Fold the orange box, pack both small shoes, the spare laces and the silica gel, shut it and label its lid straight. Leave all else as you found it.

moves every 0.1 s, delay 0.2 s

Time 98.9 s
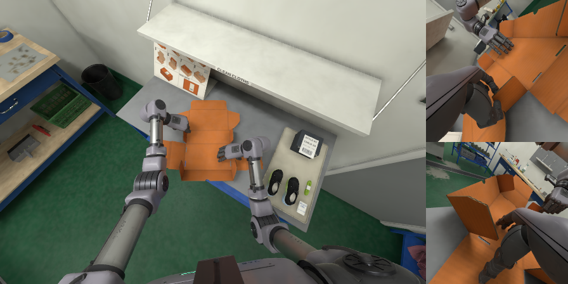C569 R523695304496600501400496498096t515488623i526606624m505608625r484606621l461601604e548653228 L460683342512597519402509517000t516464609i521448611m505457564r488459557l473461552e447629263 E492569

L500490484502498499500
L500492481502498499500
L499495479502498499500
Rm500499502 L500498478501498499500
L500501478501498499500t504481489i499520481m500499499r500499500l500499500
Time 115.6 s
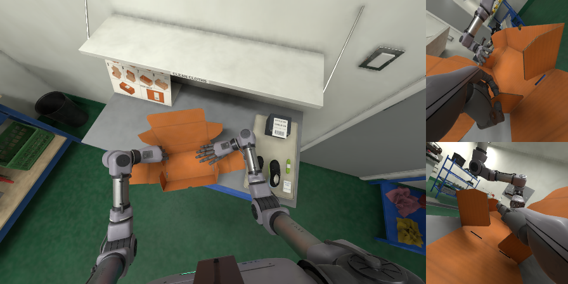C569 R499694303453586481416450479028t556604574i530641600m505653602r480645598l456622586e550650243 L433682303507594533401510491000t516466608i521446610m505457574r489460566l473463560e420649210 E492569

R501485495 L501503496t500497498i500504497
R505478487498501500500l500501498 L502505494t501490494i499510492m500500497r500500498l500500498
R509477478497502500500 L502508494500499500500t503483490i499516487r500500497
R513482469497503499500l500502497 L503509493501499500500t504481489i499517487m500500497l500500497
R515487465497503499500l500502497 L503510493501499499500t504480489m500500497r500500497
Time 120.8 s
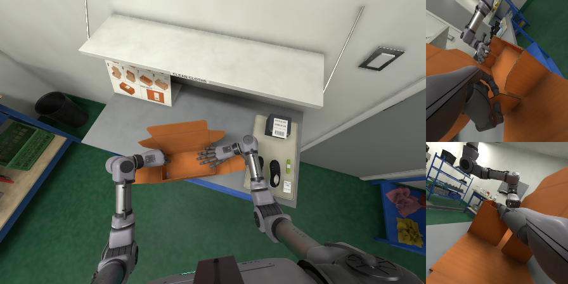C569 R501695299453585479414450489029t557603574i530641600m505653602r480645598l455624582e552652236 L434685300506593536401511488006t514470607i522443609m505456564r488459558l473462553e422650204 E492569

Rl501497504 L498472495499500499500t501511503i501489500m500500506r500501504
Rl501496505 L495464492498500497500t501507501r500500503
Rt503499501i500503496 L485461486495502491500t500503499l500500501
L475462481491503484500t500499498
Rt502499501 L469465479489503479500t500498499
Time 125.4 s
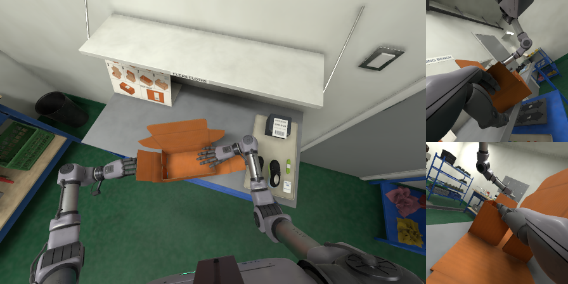C569 R501695298453585479414450489028t555604574i530641600m505653602r480645598l455624581e552652236 L409679284566573518428568487052t515487624i524420625m505420626r486419622l465419610e389630208 E492569

Rl501498503 L535499504501501496500
Rl501498503 L534497503501500496500m500499499
Rl501498503 L531496502500500496500
Rl501498503 L528497502m500499500
Rt504498500 L526501502500500501500i501492501
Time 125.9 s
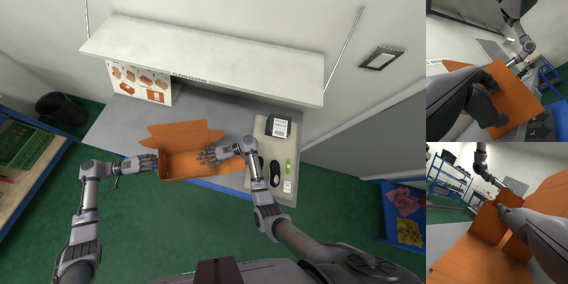C569 R501695299453586479414450489028t555604574i530641599m505653602r480645598l455623583e552652236 L429677288572568516433573490049t515487624i523425624m505421625r486419622l465419610e398637208 E492569

Rl501498504 L522503501499500509500i501490501
L515502500498500517500i501494501
Rt506498500l501497504 L509502499497500522500i500498500
Rt506498500l501496505 L509503499497500523500i500502500
Rt505498500l501496505 L509505500497499523500m500501500
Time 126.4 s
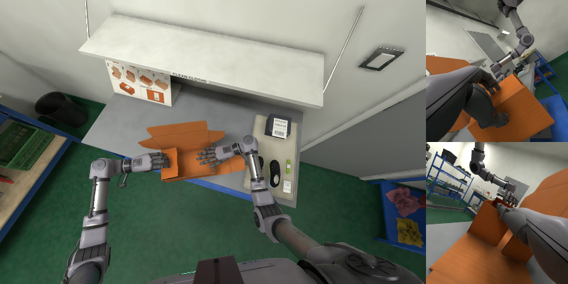C569 R501694299452586480414450488029t555604574i530642599m505653602r480645598l455623584e552652236 L438677289560579514422562489054t515487624i524417625m505419625r486419622l465419610e403641205 E492569

Rt501499501l501497503 L507507500497499523500
Rl501495505 L506509499497500521500i500501500
Rt500500501l500499501 L505511499497500520500m500500501
Rl500501498 L504514499497500517500
Rl500503496 L503515498497500512500
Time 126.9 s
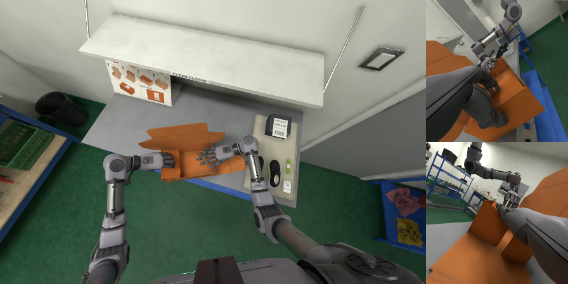C569 R501694299452586481414450488029t556604575i530642599m505653602r480645598l457618590e552652235 L441680290523597509404524486053t515487624i524419625m505420625r486419622l465419610e415648205 E492569

Rt502499500 L501510498498501507500
Rt502499500l500502496
Rl500502496
Rl500502496 L500502498500500500500m500501500
Rl500502496
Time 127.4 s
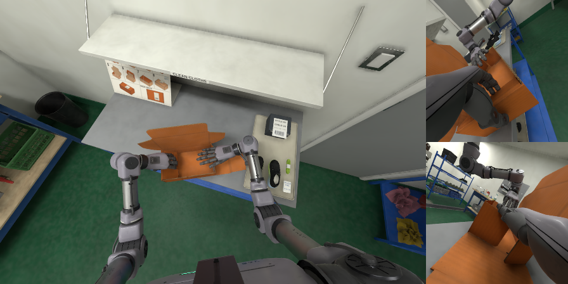C569 R501695298453586480414450488028t554604574i530642599m505653602r480645598l456620589e552652235 L441685290508599506401509486053t515487624i524419625m505419626r486419622l465419610e428652209 E492569

Rl500502495 L499502499501500500500t500498500r500502500l500501500
Ri500503496 L498504500505500501500t500495500r500505500l501503500
Rl500501496 L497506501509499502500
Rl500501497 L497506501512499502500t500499500i500501500r500504500l501504500
Ri500502497 L497506502513499503500t500495500i500505500m500503499l501503500
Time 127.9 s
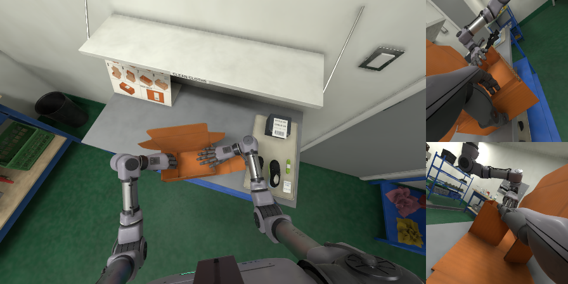C569 R501695298453586479414450489028t554605574i530642599m505653602r480645598l456622584e552652236 L440686290507599512401509486052t515485624i524419625m505419626r486422622l465421610e428652207 E492569

L496507502512499503500
Ri500503497 L496506502511499503500t500494499i500506500m500503499r500502500l500502500
Rl500500501 L496505501510499503500t500495499i500505500m500503500r500503500l501503500
Ri500502497 L496504501509499502500t500495499i500506500m500503500
Ri500501499l500500502 L496503500507499501500r500503500l501503500
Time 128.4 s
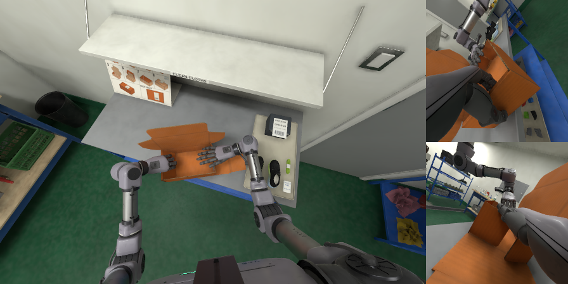C569 R501695298453585478414450490029t554605574i530643598m505653602r480645598l456623582e552652236 L439688293502594533401507486043t515479624i523421625m505422625r487426622l466425610e428652199 E492569

Rt503499501i500499501 L496502499t500497500i500506500m500502500
L496501499502500497500t500497500m500502500r500502500l500502500
Ri500499500 L495500499501500494500i500506499m500503500r500502500l500502500
Ri500499500l500499502 L494499498501500492500t500496500i499506499m500503500r500503500l501503500
Ri500500499 L495499498501500491500t500495499i499507499m500504500
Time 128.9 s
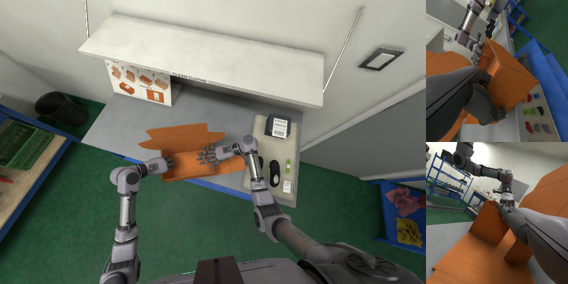C569 R501695298453586479414450489029t555604574i530643597m505653602r480645598l455623583e552652236 L437689293503591542402510486035t515474623i523424626m505426625r487430622l467429610e425651194 E492569

Rl501499502 L495500497501500491500t501494499i499507499r500503500l501502500
Rt503499500i500501500l501498503 L496500497501500493500t501493499i499507499m500504500r500502499l500502500
Rt504498500l501498503 L497500498t501493499i499507499m500504499r500503499l501503500
Rl501498503 Lt500493499i499508499m500505499
R500500498500500500500 L500500498t500492498i499509499m500506499
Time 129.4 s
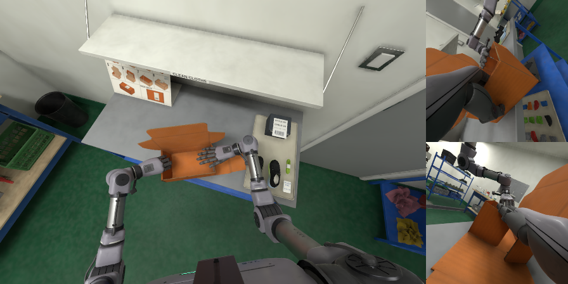C569 R501695298453586479414450489029t554604574i530644596m505653602r480645598l456623585e552652236 L435689293516589544404524486022t516467623i523430625m505430625r487431622l468433610e414647192 E492569

Rl500499501 Lt500490497i499509498m500506499l500502499
Rt504498500l501499501 Lt501488496i499509498m500506499l500502499
R500503499t504498500l500500499 Lt502487496i499510498r500502500
Rt501500500l500501499 Lt502485495i499510497m500506498l499500500
Rt499500500 Lt502484495i499511497l499500500
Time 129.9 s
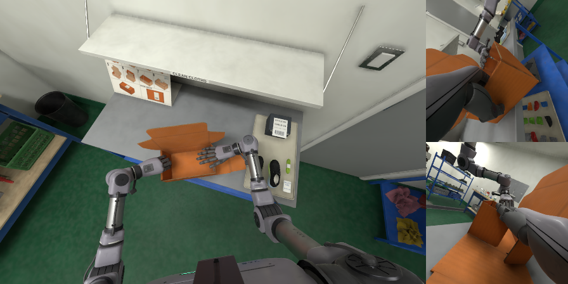C569 R501694299453586479414450489031t557603574i530644597m505653602r480645598l456621587e552652236 L435688293516589544404524486019t515467623i522433625m505433625r487433621l468435609e414647192 E492569

Rt498501501l500501499 Lt502482494i499512497m500507498r500503499l499500500
R500507496t496501501l500501499 L498500500500500497500
R500512494500499499500 L496500499501500493500t502480493i499513497m500508498
R500512494t499500500 L495500499501499494500t503479492i499514496
Rt501500500l500500499 Lt503478491i499515495m500510496
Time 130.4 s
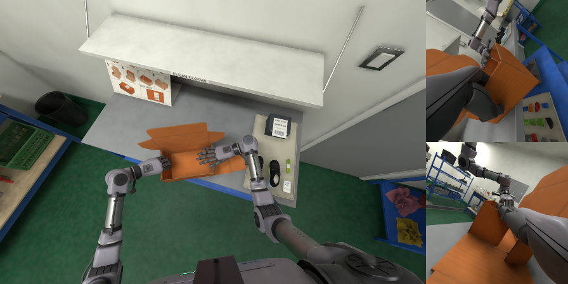C569 R501695298453586479414450488029t552605575i530644597m505653602r480645598l455623584e551652236 L435689293520587544405529486019t515466623i522433626m505433626r487433622l468433609e412645192 E492569

Rt503499500
R500511494 Lt504477491i499517495m500511496
Rl500499501
Lt504475489i499518494r500505499
Rt502499501l500498502 L498501499t504474489m500512496
Rl501498502 L499502499500500499500t504473488i498519494
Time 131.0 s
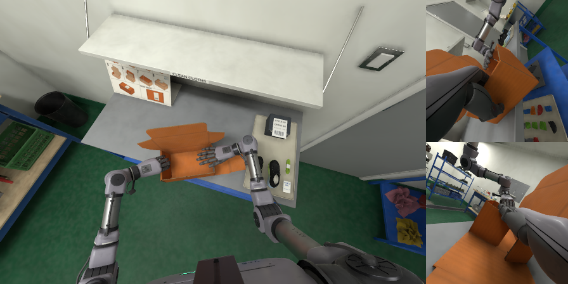C569 R501695298453586479414450488028t551605574i530644597m505653602r480645598l455624583e551652236 L435689293522587544406531486018t515465623i522433626m505432626r487432622l468432609e411645191 E492569

Rt503499501l500499502 L499503499500500498500t505472487i498519493m500513495
Rt504498501 L499503499500499497500t505471487i498520493r500505499
Rt505497501l500499502 L499503499500499497500
Rt502498500l501497504
R501511494t505498500 L499502499500499498500
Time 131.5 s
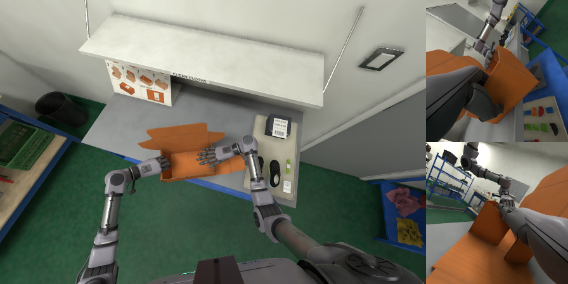C569 R501695298453586479414450488029t553605575i530644597m505653602r480645598l455623584e552652236 L435689293524586545407533487017t515465623i522433626m505433626r487432622l467431609e410645192 E492569

Rt504499500
Rt504499501
Rt502499501
Rt504498501
Rl500499501 Lt506473488i499519494l501502500
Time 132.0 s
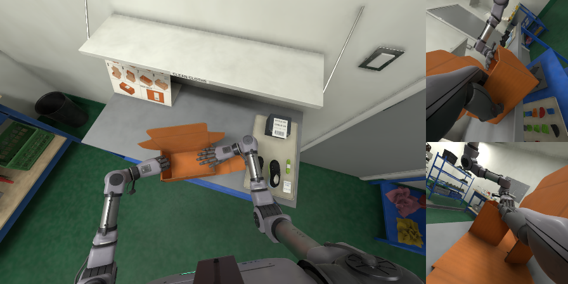C569 R501695298453586480414450488028t552605574i530644597m505653602r480645598l456621587e551652236 L435689293525586545407534487017t514465623i522433626m505433626r487432622l467431609e410644191 E492569

Rt506497500 L500503500500500503500t505481492i499514495m500510496r500504499l501501500
Rl500499500 L501504500499500508500t504487496i499511497m500508497r500503499l501501500
Rl500500499 L502504499498499512500t503491497i499509497m500507497l501502500
Rt504498501 L502504499497499513500t503493498i499508498m500506498l500501500
Rt505498501l500499501 L502504499497499513500t502495499i499507499m500505499r500501500
Rt504498501l500499501 L501504498498499512500t501495499i500505499m500504500r500499501
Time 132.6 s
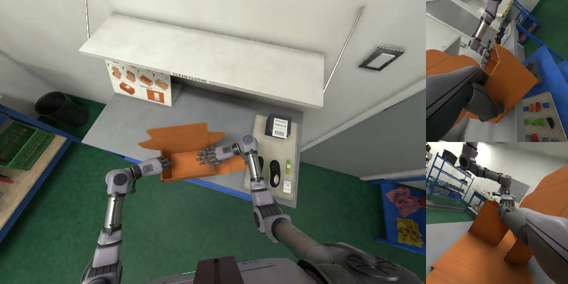C569 R501695298453586479414450488029t552605574i530644597m505653602r480645598l456621586e552652236 L435689293516588544404524487018t516466623i522433626m505433625r487433622l468432609e414647192 E492569

Rt503499501 L500504498498499508500t500496499m500503500r500501500
Rt502499500l500500501 Lt500497500
Rt502499500
L498504498500500501500t500497499i500505499
Rt502499501l500500501
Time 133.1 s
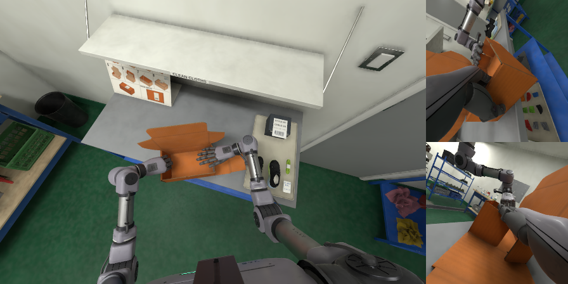C569 R501695298453586479414450488028t551605574i530644597m505653602r480645598l456622585e551652236 L436689293501591541401508485020t517468624i522433625m505434625r488435622l468433609e424650194 E492569

Lt500496498
Rt501500501 Lt501485495i499510498m500505498r500502500l500501500
Rl500499501 L498504497499500501500t502474489i499516495m500508497r500503499l500502500
L498504497500500499500t503468485i498520493m500510496r500504499
Rt503499500 L498504497500500495500r500504499l500502500
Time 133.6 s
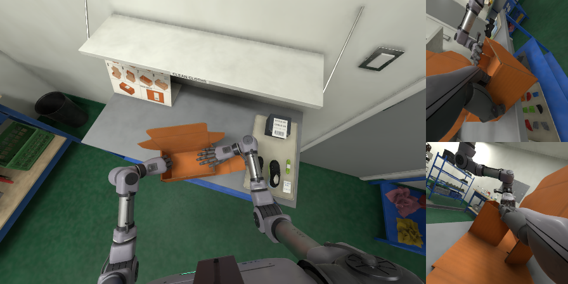C569 R501695298453586480414450488028t550605574i530644597m505653602r480645598l456623585e551652236 L436689293501591542401508485020t517468623i522433625m505434625r488435621l468433609e424650193 E492569

Rt502499500 L497504497500500492500t504469486l500502500
Rt503498500 L497504497501500489500t504470486l500502500
Rt504498500 L497504497502500488500m500511496r500505498l500502500
Rl500501498 L498504498501500488500
L499503498501500489500
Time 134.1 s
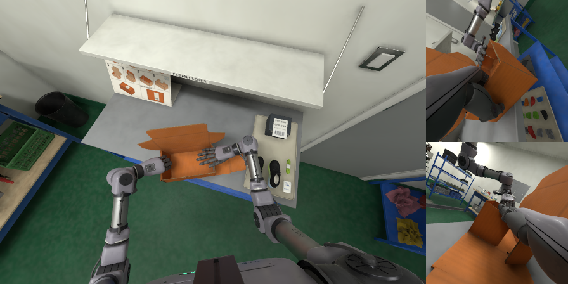C569 R501695298453586480414450487028t550606574i530644597m505653602r480645598l456621587e552652236 L435689293511589543403519486016t515465622i522434625m505434625r488435622l468435609e417648192 E492569

Rt504499501l500501498 L499503498501499491500t505473488i499516495l501505499
Rt503499501l500501497 L501502498500499494500
Rl500501497 L502502498i499511496m500507498l501506499
Rl500501497
Rt503498500l500502496
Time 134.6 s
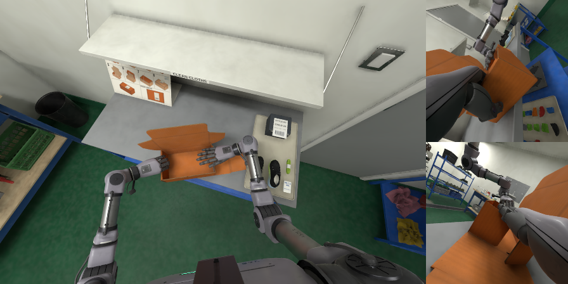C569 R501695298453586480414450487028t552605574i530644597m505653602r480645598l456621587e552652236 L434689293525586545407534487009t515462622i522440624m505438624r488435621l467432610e410644192 E492569

Rt504498500l499503495 Lt505476489i499510496m500506497r500503499l501503499
Rt503499500l499503494 L502502498499499503500t504484494i500505498m500503498r500502500l501502499
Rt502499500l499503493 L502502498498499508500t504490497i500502499m500502499l501502500
Rl499503493 L503501498498499511500t503495499i500501499m500501499l501501500
Rl499503493 L503502498498499513500t502498500i501500500m500501500r500503499l501502500
Rt502499501l500501496 L503502498498499512500t502499500r500503499l500501500
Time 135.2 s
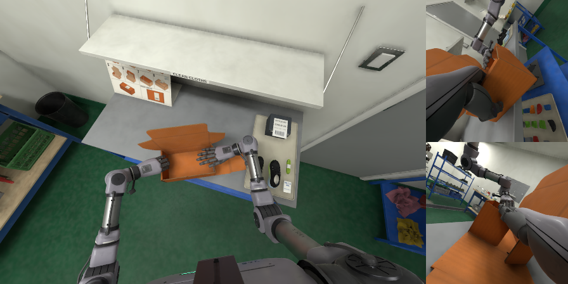C569 R501695298453586480414450488028t550606574i530644597m505653602r480645598l455624583e552652236 L434689293520588544405528487009t515462622i522439624m505437625r488435622l467432609e412646192 E492569

Rl500500499 L503501498498499511500t501500500
Rt501500501l500499502 L502501498498500508500r500501500
Rt500500501l500499503
Rt499500501l501498504 Lt500499500r500499501
Rt499500501 Lt500500501
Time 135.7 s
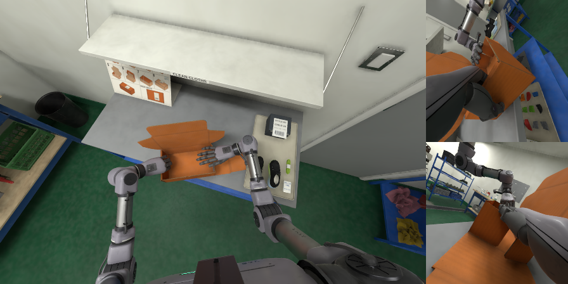C569 R501695298453585478414450488028t549606574i530644597m505653602r480645598l455626576e551652236 L435689293501591541401507486012t516464623i522438625m505437625r488437621l468433609e423650193 E492569

Rl501498503
Rl501498503 Lt500498500r500501500
Rt502499500l501498504 Lt501487495i500505499m500503499r500502499l500501500
Rt503499500 Lt503476490i499511497m500506498r500504499l500502500
Rl501498503 L500501498500500498500t504471486i499515495m500508497r500504499
Rt504498500l501498503 L500501498501500495500l500502500
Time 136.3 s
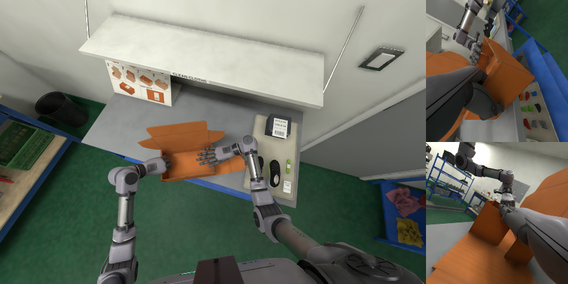C569 R501695298453586479414450488028t549606574i530644597m505653602r480645598l455624582e552652236 L434689293500591541401507485010t516463623i522438625m505438625r488438621l468434609e423650194 E492569

L499501498502500491500t504472486i499515494m500509497r500504499l500502500
Rt501499501l501498503 L500501498502500487500i499513495r500504499
Rl501498503 L500501498502500486500l500502500
Rt501500501l501498503 L500501498501500488500r500506498
Rl501498503 L500501499501499490500
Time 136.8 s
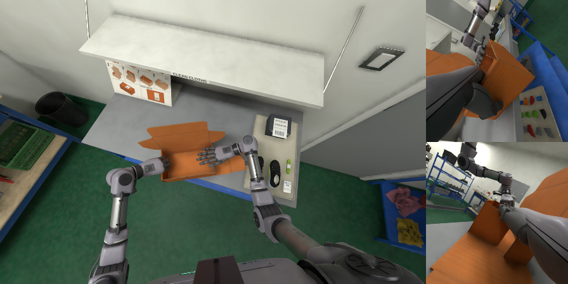C569 R501695298453586479414450488028t550605574i530644597m505653602r480645598l456622585e552652236 L434690293511590543403519486004t515460622i521442624m505440625r488438622l468435610e416647192 E492569

R502511494l500499502 L500501499501499491500
Rt503499500 L500500499501499494500i499511496l501506499
Rl500500501 L500500499501499496500
Rt503498500l501499502 Li499510496m500506497l501505499
Rt504498500l501497503
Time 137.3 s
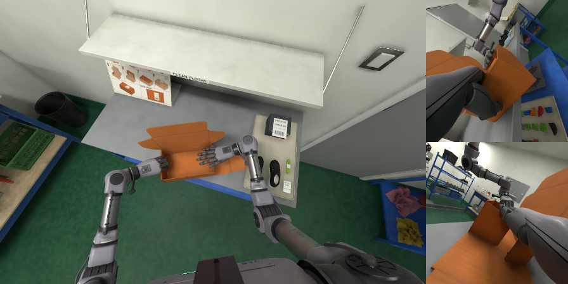C569 R501695298453586480414450487028t551606575i530644597m505653602r480645598l456622586e551652236 L434690293524586544407533486005t514461622i521443624m505441625r488438622l467431610e410645192 E492569

Rt503498500l500499501
Rt504498500
Rt504499501 Ll501504499
Rl500500499
Rt503499501l500499500 L501501499501500498500t506476489i500507498m500505498l501503500
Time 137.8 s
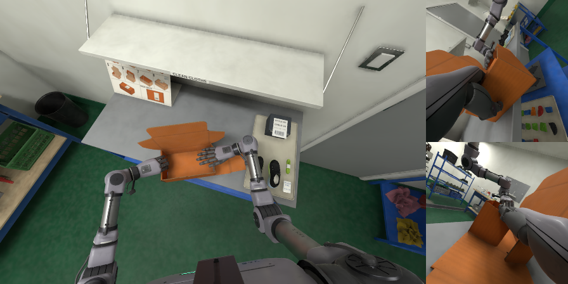C569 R501695298453586480414450487028t549605574i530644597m505653602r480645598l456621586e551652236 L434690293524586544407533486005t514461622i521443624m505440625r488438622l467431610e410645192 E492569

Rl500500499 L502502499500500504500t505481492i500504498m500504498r500506498
Rl500500501 L503504498499500508500t505485495i500503500m500503499r500505498l501503500
Rl500499501 L504508498499500506500t504488496i500502499m500503499
Rt504498500l500499501 L503512498499499503500t504491497i500502500m500502499l501503499
L503515498499499501500t503492497i500501499r500503499
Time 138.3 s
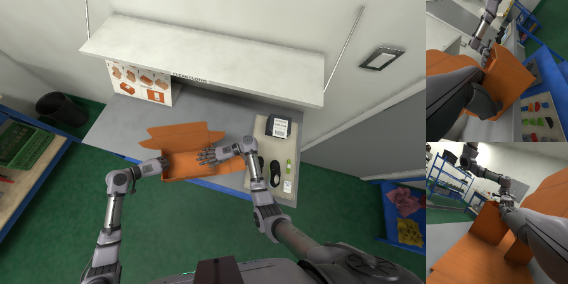C569 R501695298453586479414450488028t550605574i530644597m505653602r480645598l456622584e552652236 L434690293517588544404525486005t515460622i521441624m505440625r488438622l468432610e413646192 E492569

Rl500500501 L503516497t503493498l501501500
Rl500500501 L502515497m500501500r500502499
Rt503499501 L502519497t501493498i500503499m500502499r500501500l500499500
Rl501498502 L502527497l500501500
Rt502500501l501498503 L502532496t501493498
